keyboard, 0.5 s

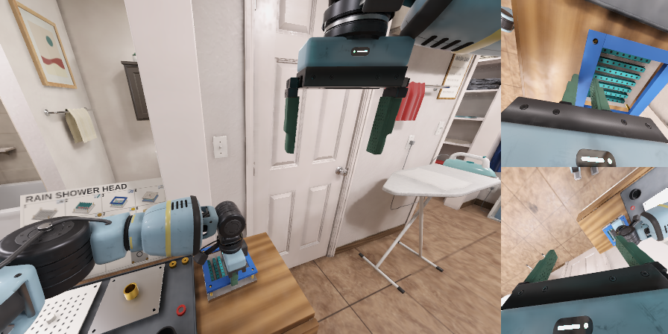R 117 57 234, 0 100 0, -100 0 3, 110. L -54 486 347, 1 100 -1, -39 1 92, 23. Base. Camera 544, 0 36 93, 100 0 0

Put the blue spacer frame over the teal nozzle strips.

L> f19 x23
